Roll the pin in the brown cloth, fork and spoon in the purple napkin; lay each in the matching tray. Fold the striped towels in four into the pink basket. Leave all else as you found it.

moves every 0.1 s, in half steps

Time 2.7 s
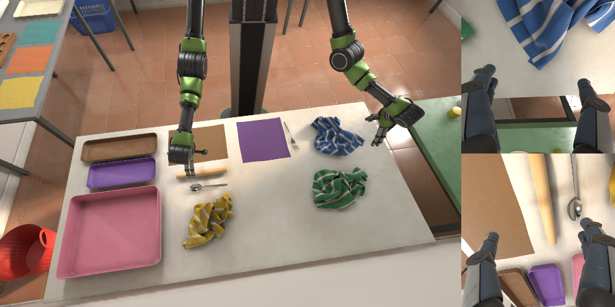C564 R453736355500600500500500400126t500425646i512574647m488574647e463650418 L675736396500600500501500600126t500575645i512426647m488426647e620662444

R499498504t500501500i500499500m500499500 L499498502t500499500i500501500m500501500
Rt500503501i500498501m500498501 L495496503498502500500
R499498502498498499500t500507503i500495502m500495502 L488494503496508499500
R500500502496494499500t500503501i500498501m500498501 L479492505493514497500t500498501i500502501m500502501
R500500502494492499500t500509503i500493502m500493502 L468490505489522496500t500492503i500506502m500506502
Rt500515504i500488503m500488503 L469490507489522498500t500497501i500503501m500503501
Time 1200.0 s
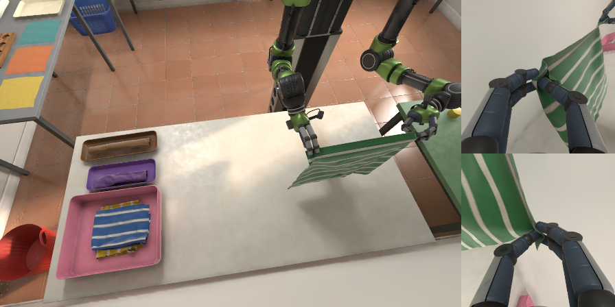C564 R569667333528515405485403480000t500496646i512504647m488506647e556681459 L662667348445495417428554544000t500505642i512493645m488493645e668681462

R490498500
R490498500 L503498505
R490498500
R490498500 L504498503
R500498502 L500498502
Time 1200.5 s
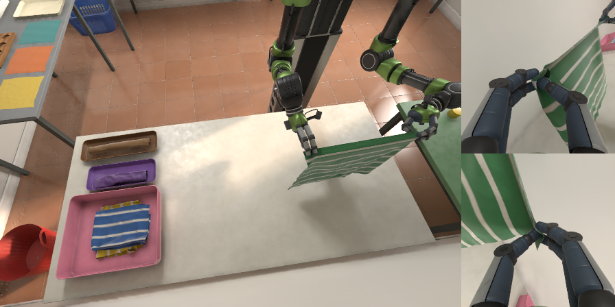C564 R567667333528515405485403480000t500496646i512504647m488506647e556681458 L662667349445495417428554544000t500505642i512493645m488493645e668681462

hold
hold
hold
hold
hold
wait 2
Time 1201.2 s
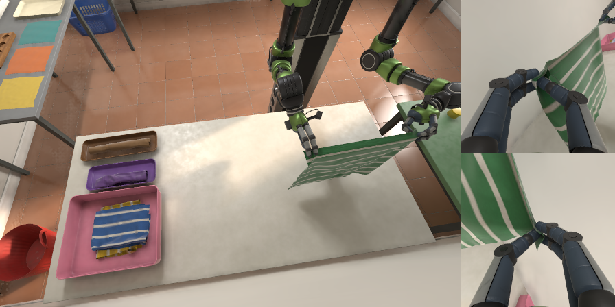C564 R567667333528515405485403480000t500496646i512504647m488506647e556681459 L662667349445495417428554544000t500505642i512493645m488493645e668681462

hold
hold
R500498502500500502500 L502500502
R504494503499500506500 L504508503
R510486502496500512500 L508518501500498502500
R520476501493500519500 L514532502501498504500
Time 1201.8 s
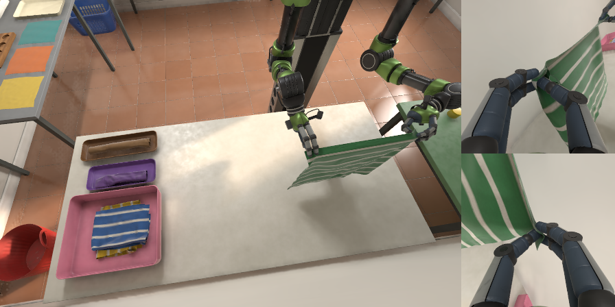C564 R568666333527515405488403481000t500496646i512504647m488506647e556681458 L663668349445495417428554544000t500505642i512493645m488493645e668681463

R529466499489502527500 L518544503501498504500
R535458498487504532500 L518554503501498506500
R537456498484504536500 L514558500499498506500
R539454498484504538500 L510560500499498506500
R541452499483502540500 L506560499501498506500
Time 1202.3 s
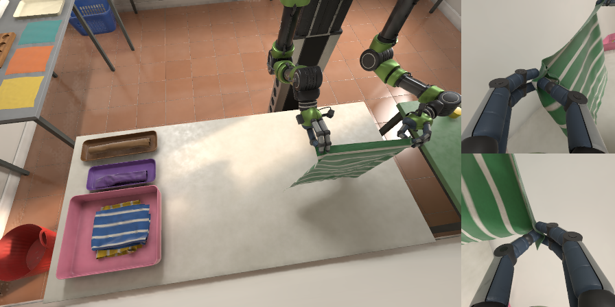C564 R575658332522512403510401490000t500496646i512504647m488506647e555681456 L666679348447493416425551543000t500505642i512493645m488493645e668681463

R541450497483504540500 L500560498501498506500
R541450497483504540500 L494560497501498506500
R541450497485504540500 L490560496501498506500
R543450499487506542500 L487558496501496506500
R543450499487506542500 L485554495501496506500
